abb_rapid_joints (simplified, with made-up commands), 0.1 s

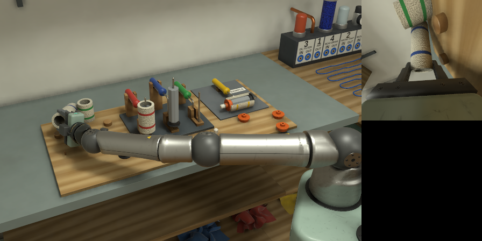R joints -24 89 -68 29 -23 25 23, 957 44 83, 88 -45 -12, 3 30 -95, 55. Torso joints 466. Base. Camera 144 995 825, 30 -79 -54, -94 -35 -1
MoveAbsJ [-24.4,88.6,-68.4,28.6,-23.3,24.7,23.0], v10, fine, tool0;
g_MoveTo 54.9;
Set_torso [466.1];
Set_base [0.0,0.0,0.0];

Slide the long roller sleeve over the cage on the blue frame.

MoveAbsJ [-24.7,88.5,-68.1,28.7,-23.0,28.0,22.8], v60, fine, tool0;
g_MoveTo 50.0;
